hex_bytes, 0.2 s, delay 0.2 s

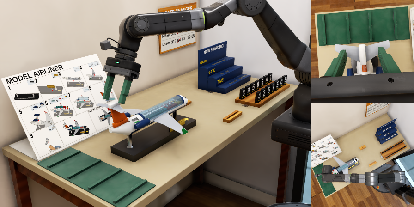R -142 379 1057, -29 89 -35, -77 0 64, 60. Base. Camera 596, -1 36 93, 100 4 0

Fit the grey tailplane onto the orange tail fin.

79A7696F3800800800751800800800
